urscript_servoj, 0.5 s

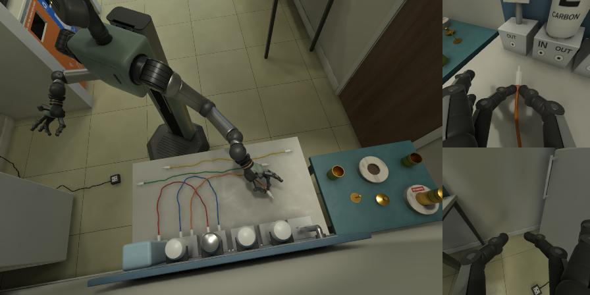R joints -24 5 46 135 -69 -15 129, 438 -317 123, 88 32 -35, 34 -94 -1, 26, tips 0 -23 145, 23 102 129, 0 21 147, -23 103 129. L joints -21 19 69 106 -26 -58 123, 233 828 86, 27 76 -59, 88 -45 -17, 2, tips 0 13 145, 23 -77 145, 0 -7 147, -23 -80 144. Torso joints 752. Base. Camera 515 786 1138, -34 -21 -92, -43 90 -5
servoj([-0.4236, 0.0882, 0.8088, 2.3648, -1.2045, -0.2556, 2.2526]) # right
rq_move(202) # right
set_thumb([0.000, -0.023, 0.145]) # right
set_index([0.023, 0.102, 0.129]) # right
set_middle([0.000, 0.021, 0.147]) # right
set_ring([-0.023, 0.103, 0.129]) # right
servoj([-0.3688, 0.3376, 1.2088, 1.8479, -0.4552, -1.0088, 2.1506]) # left
rq_move(251) # left
set_thumb([0.000, 0.013, 0.145]) # left
set_index([0.023, -0.077, 0.145]) # left
set_middle([0.000, -0.007, 0.147]) # left
set_ring([-0.023, -0.080, 0.144]) # left
set_torso([0.752])
set_base([0.000, 0.000, 0.0000])

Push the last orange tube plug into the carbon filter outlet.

servoj([-0.4234, 0.0885, 0.8090, 2.3654, -1.2048, -0.2555, 2.2534]) # right
rq_move(201) # right
set_thumb([0.000, -0.022, 0.145]) # right
servoj([-0.3420, 0.4635, 1.2106, 1.6266, -0.7652, -0.7258, 2.0375]) # left
rq_move(255) # left
set_thumb([0.000, -0.009, 0.134]) # left
set_index([0.023, -0.078, 0.146]) # left
set_middle([0.000, 0.024, 0.128]) # left
set_ring([-0.023, -0.078, 0.145]) # left
set_base([0.000, 0.000, -0.0001])
